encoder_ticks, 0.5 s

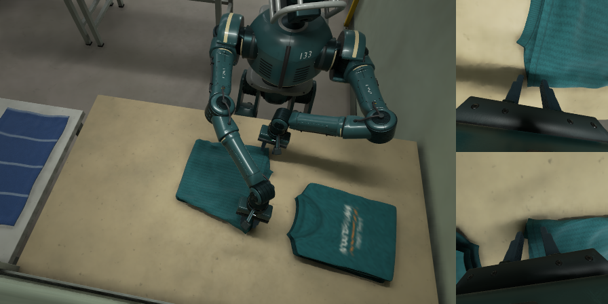R joints 88 -5 -108 38 -89 73 49, 629 -23 860, 19 -10 -98, -8 -99 9, 35. L joints 97 18 -110 120 -97 66 98, 322 3 864, 4 -10 -99, -8 -99 10, 35. Torso joints 364. Base. Camera 934 -40 1934, -47 -9 -88, -20 98 1
3053,1993,816,2485,1033,2884,2606,35,3154,2251,794,3411,948,2798,3167,35,364,0,0,2048

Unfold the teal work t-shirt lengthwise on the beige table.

3035,1965,816,2426,1036,2885,2611,35,3147,2223,788,3414,940,2813,3230,35,364,0,0,2048
